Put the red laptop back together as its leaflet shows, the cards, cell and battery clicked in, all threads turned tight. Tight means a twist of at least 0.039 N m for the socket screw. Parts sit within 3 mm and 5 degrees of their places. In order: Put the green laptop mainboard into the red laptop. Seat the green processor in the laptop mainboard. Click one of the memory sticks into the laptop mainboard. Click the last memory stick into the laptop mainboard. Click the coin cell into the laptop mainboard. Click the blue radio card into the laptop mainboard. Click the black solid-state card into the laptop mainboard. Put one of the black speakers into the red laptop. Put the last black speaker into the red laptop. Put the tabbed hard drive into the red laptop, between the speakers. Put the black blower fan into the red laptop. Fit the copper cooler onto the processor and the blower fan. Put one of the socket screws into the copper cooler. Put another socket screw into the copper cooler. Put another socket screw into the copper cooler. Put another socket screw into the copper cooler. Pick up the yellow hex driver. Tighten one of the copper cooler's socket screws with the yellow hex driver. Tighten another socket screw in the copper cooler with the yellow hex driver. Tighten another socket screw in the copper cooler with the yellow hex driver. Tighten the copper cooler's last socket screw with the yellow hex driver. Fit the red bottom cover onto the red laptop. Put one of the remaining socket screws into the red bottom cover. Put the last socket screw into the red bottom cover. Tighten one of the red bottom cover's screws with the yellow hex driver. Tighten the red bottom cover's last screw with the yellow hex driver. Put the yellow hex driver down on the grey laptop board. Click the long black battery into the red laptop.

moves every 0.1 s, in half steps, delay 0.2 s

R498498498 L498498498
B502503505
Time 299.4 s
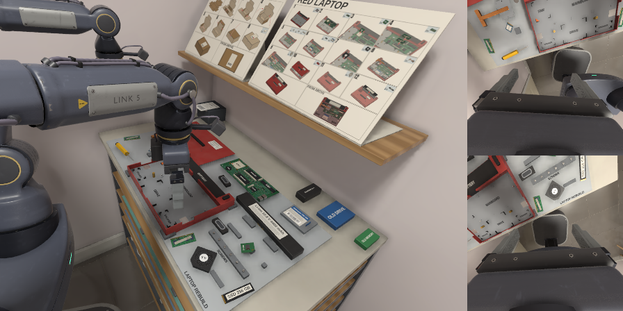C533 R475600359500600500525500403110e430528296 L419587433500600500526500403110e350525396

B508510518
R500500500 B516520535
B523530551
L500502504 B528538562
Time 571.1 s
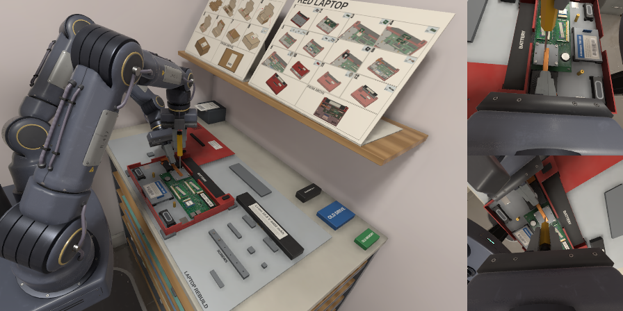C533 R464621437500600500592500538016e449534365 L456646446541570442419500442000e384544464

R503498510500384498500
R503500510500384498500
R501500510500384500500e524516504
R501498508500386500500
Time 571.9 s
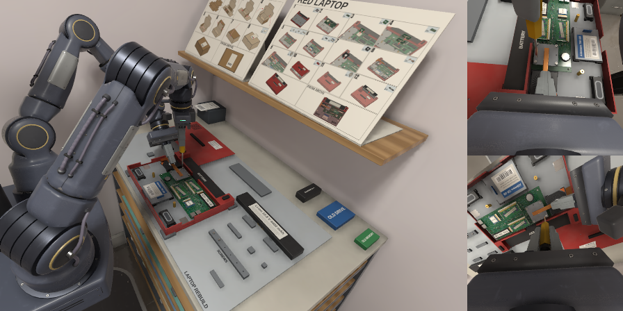C533 R465621441500600500458500591016e460541366 L456646446541570442419500442000e384544464

R500504498502482500500
hold
R500500498
hold
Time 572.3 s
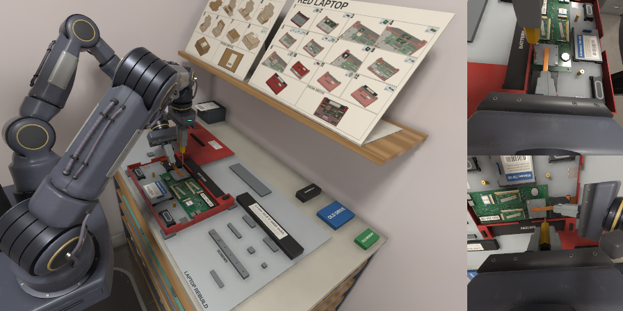C533 R465622442500600500441500581016e462542366 L456646446541570442419500442000e384544464

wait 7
R500504498
R498508498
R498512496
R500512496
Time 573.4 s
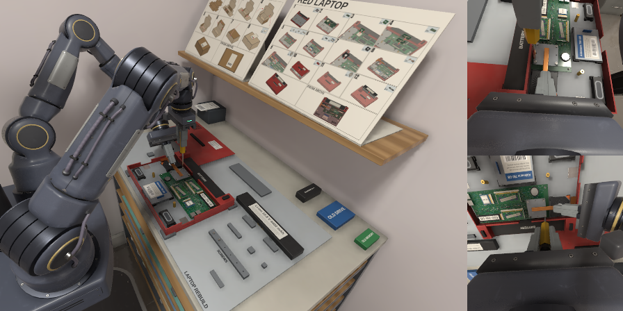C533 R465623442500600500442500581016e462542366 L456646446541570442419500442000e384544464

hold
hold
hold
R498502498498546500500
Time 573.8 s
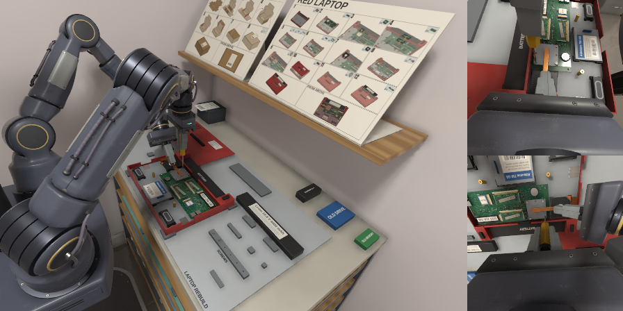C533 R465624442500600501442500581016e462542367 L456646446541570442419500442000e384544464

R498502500498592500500
R498502500500616500500
R500502498500616500500
R500502498500618500500
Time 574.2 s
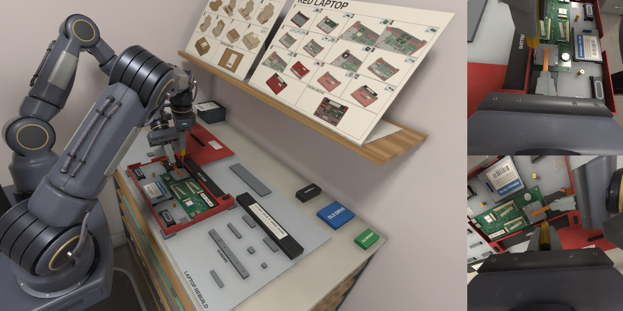C533 R465624442500600500489500599016e459541368 L456646446541570442419500442000e384544464

R500502498500616500500
R500502498500620500500
R502502498500618500500
R502502498500618500500e463494515
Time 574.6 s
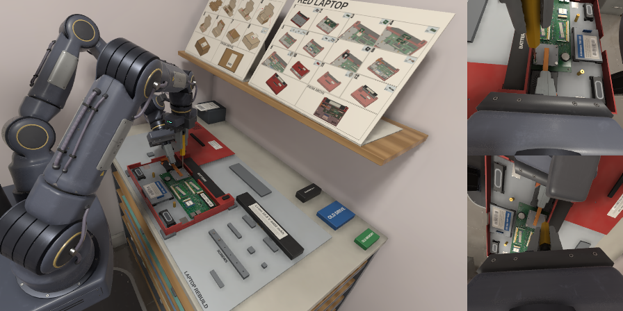C533 R465624442500600500567500574016e453539369 L456646446542570442419500442000e384544464

R502502498500616500500
R502502498500618500500
R502502498500618500500
R502502498500616500500
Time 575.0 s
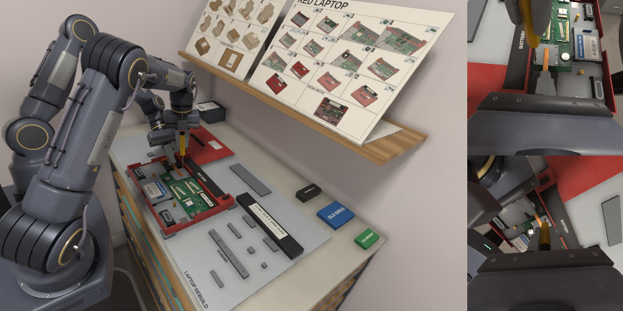C533 R465624443500600500600500500016e446537372 L456646446542570442419500442000e384544464

R502502496500618500500
R502502496500618500500
R500502496500618500500
R500502496500618500500
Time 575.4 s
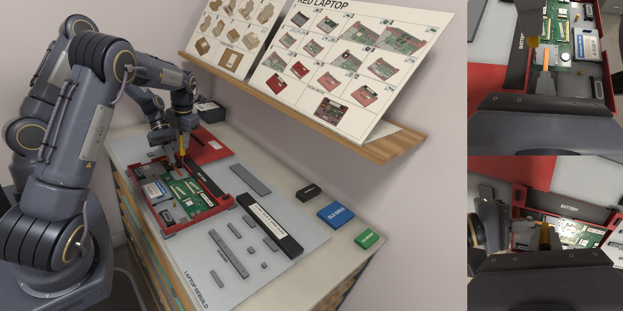C533 R466624442500600500567501426016e440537374 L456646446542570442419500442000e384544464

R500502496500620500500e457504520
R500502496500618500500
R500502496498618500500
R500502496500620500500
